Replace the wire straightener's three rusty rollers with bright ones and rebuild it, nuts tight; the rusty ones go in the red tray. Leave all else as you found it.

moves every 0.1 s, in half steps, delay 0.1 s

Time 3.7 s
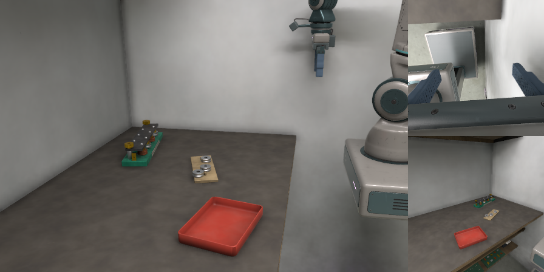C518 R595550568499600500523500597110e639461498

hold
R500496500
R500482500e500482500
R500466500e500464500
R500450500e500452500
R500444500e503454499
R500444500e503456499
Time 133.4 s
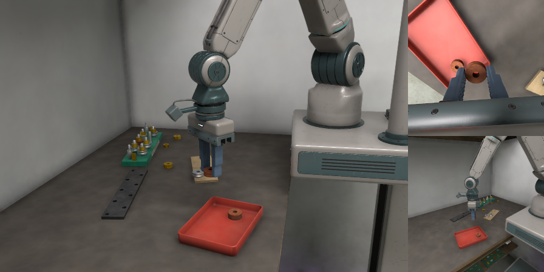C518 R505585446500600500441500581031e551456470

R522574453500482500500
R510572480500486500500
R503550495
R500524500
R499508502500498500500
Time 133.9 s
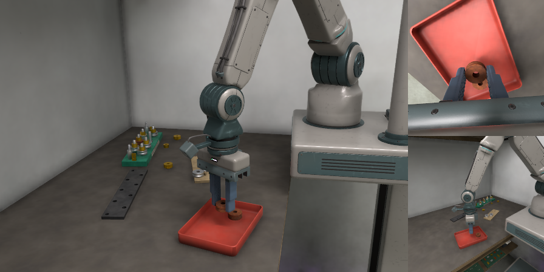C518 R510600434500600500432500573031e546465460

hold
hold
hold
hold
R500506500
R502516501
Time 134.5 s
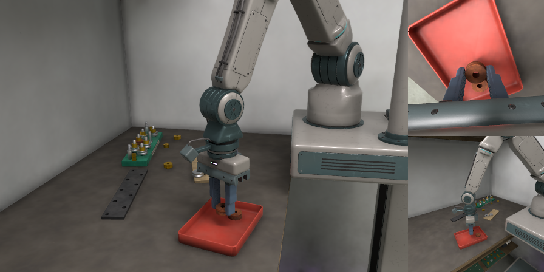C518 R510601435500600500431500573031e545466460

R504528502
R503534504
R501532503
R500524500500500500510
hold
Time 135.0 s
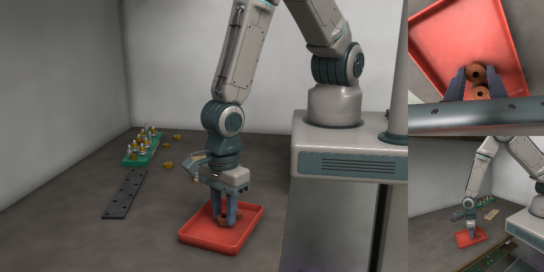C518 R511608435500600501431500573034e542470457

hold
hold
hold
hold
R502476501e517484506
R501450503500502500503e530466515
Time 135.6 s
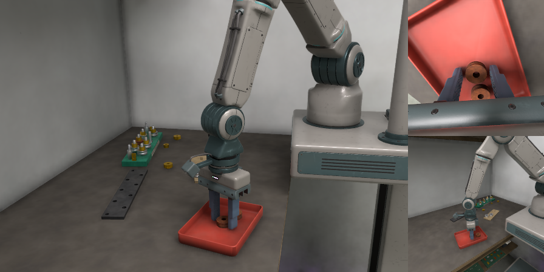C518 R511609435500600501431500573041e541471457

R498416508499508502500e545444532
R494402520500514500500e549436545
R487414552500518500500e537442555
R481442582500518500500e517458560
R472472604500518500500e494472560
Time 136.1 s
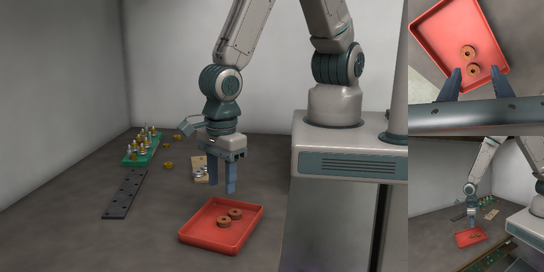C518 R509589442500600500439500579044e551458465

R469490614500518500500e483482556
R470500617501516498500e475488553
R471500618501516498500
R470500617500516500500
R470500617500516500500
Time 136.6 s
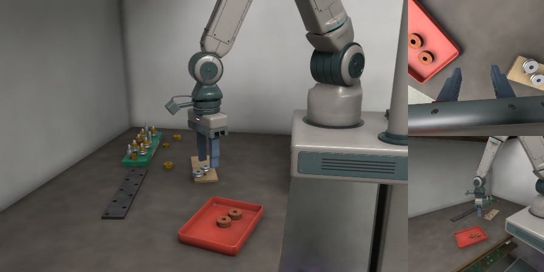C518 R502587471500600500451500587044e547453480

R470506617500516500500
R471514611500518500500
R476542591502518501500
R484568566502518501500
R492570534500514500500
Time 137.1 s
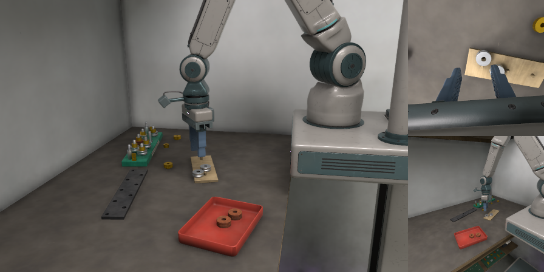C518 R495593497500600500465500594044e538455493

R496552512500510500500
R499528502
hold
hold
hold
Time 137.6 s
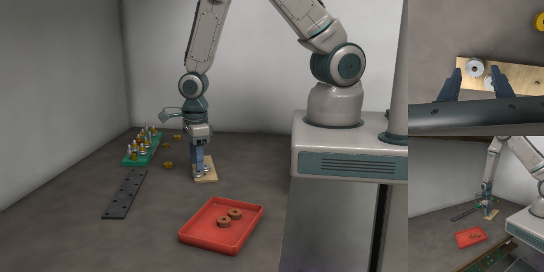C518 R494602500500600500471500596044e529462496

hold
R504510497
R506520496
R505530498
R503530499
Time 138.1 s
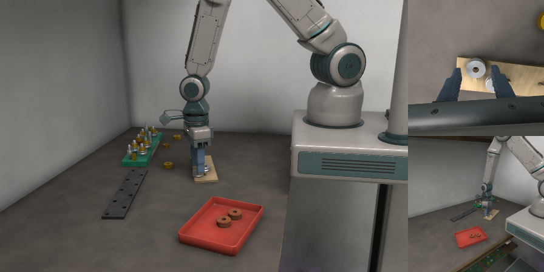C518 R495605500500600500470500596044e527463496

R500520500
R500508500
hold
R500500500500500500482
hold
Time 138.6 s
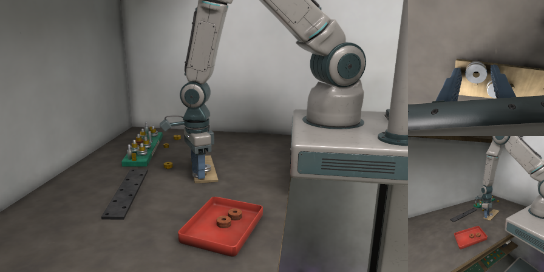C518 R495608500500600500470500596044e524466496

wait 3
R500500500500500500495
hold
hold
R500486500
R499468502
R498436504500504500500
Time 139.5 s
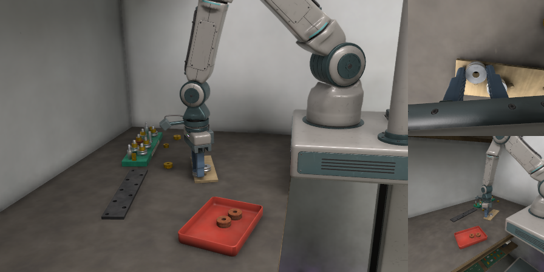C518 R495606499500600500470500596031e525466496

R497412510500508500500
R482408531500512500500e563452500
R466424559500514500500
R447456583501514498500
R438482596501514498500
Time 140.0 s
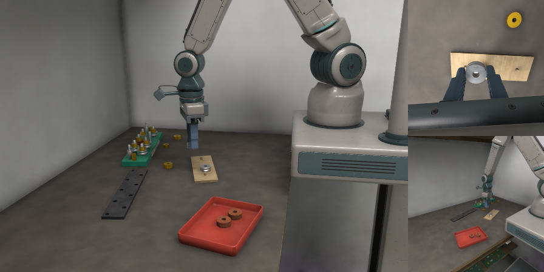C518 R490587507500600500479500598031e537455497

R435498602500512500500
R434500603499512502500
R436498604502512501500
R434500603502512501500
R435500602502512501500
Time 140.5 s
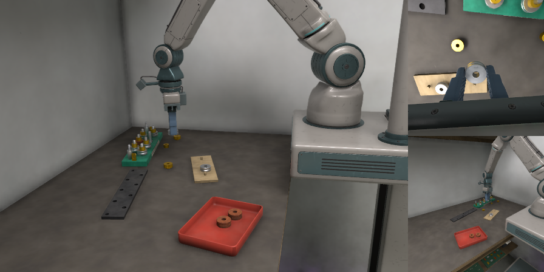C518 R474586533501600500490500599031e529461508

R435500602500512500500
R437498602500512500500
R435502602500512500500
R437514598501512503500
R444526588501512503500
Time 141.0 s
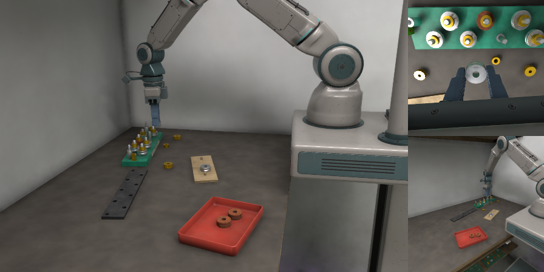C518 R457587559501600500500500600031e518473521

R464536558500510500500
R482536527500508500500e476542512
R495524506
hold
hold
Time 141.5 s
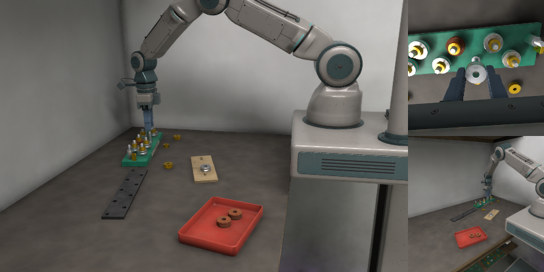C518 R451594570500600500507500600031e511486528

hold
hold
hold
R500504500
R500508500
R500512500
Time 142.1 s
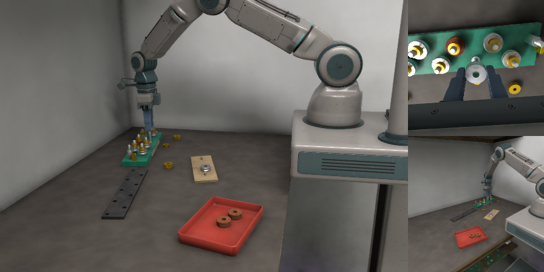C518 R451594570500600500507500600031e511486528

R500516500
R500526500
R500536500
R500538500
R500532500
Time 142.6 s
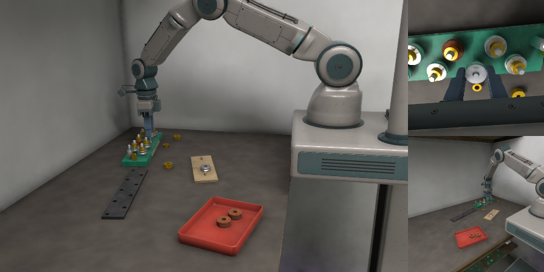C518 R451601570500600500507500600031e509489529

R500518500
hold
hold
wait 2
R500500500500500500514
hold
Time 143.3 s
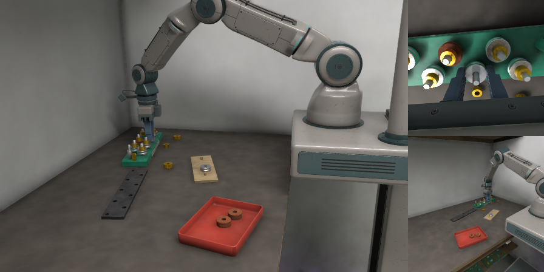C518 R451604570500600500507500600031e508492530

hold
hold
R500496500
R500486500
R500470500
R500450500
